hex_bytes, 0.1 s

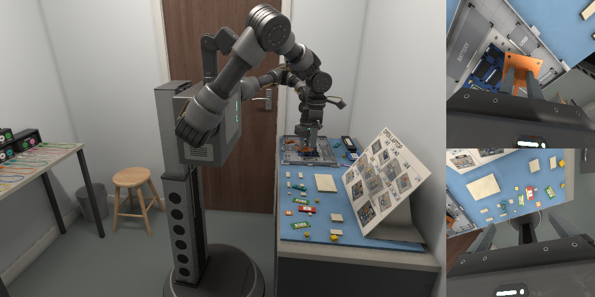R 322 401 987, 0 100 0, -27 0 -96, 110. L 413 615 1392, 0 100 0, -94 0 -33, 25. Base. Camera 1509, -2 40 92, 100 4 0

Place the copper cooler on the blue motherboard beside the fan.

8008008008008008000007B97BF7FE7FE80A855DC8800800800
